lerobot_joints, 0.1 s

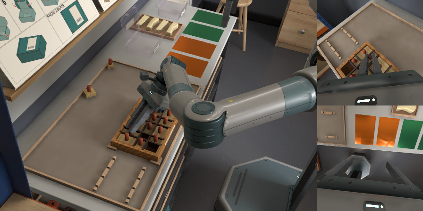R joints 105 45 -84 122 -72 98 -101, 482 -202 261, 0 0 -100, 0 -100 0, 128. L joints 84 53 -98 113 50 -96 118, 628 411 63, 33 47 -82, 82 -57 0, 13. Torso joints 640. Base. Camera 251 1202 953, 25 -70 -66, -91 -40 8
{"right_j1.pos": 105.0, "right_j2.pos": 45.3, "right_j3.pos": -83.9, "right_j4.pos": 122.2, "right_j5.pos": -72.1, "right_j6.pos": 98.3, "right_j7.pos": -101.3, "right_grip.pos": 100, "left_j1.pos": 84.2, "left_j2.pos": 53.0, "left_j3.pos": -98.4, "left_j4.pos": 113.1, "left_j5.pos": 50.1, "left_j6.pos": -95.9, "left_j7.pos": 117.9, "left_grip.pos": 10, "t1.pos": 640.3, "forward.pos": 0.0, "left.pos": 0.0, "turn_left.pos": 0.0}

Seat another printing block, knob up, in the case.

{"right_j1.pos": 105.0, "right_j2.pos": 45.3, "right_j3.pos": -83.9, "right_j4.pos": 122.1, "right_j5.pos": -72.0, "right_j6.pos": 98.4, "right_j7.pos": -101.3, "right_grip.pos": 100, "left_j1.pos": 84.1, "left_j2.pos": 52.9, "left_j3.pos": -98.5, "left_j4.pos": 113.1, "left_j5.pos": 50.0, "left_j6.pos": -95.8, "left_j7.pos": 118.0, "left_grip.pos": 18, "t1.pos": 640.0, "forward.pos": 0.0, "left.pos": 0.0, "turn_left.pos": 0.0}
